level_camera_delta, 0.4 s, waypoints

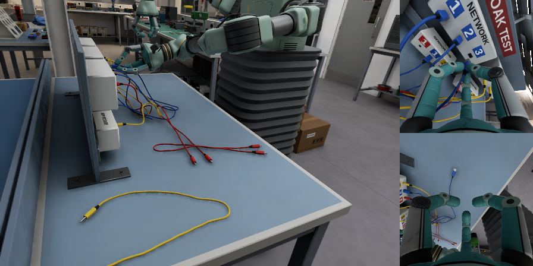R -223 154 1207, 0 100 0, 95 0 31, 26, tips 0 -21 132, 18 10 133, -18 10 132. L -254 206 858, -87 25 -42, -23 -97 -9, 9, tips 0 9 145, 12 -7 146, -12 -7 146. Base. Camera 384, 4 46 89, 100 -8 0

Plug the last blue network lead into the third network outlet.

R500500500500500500499t500500500i499500500m501500500 L481499491500500500491t500490494i480508489m521508487 B500499500
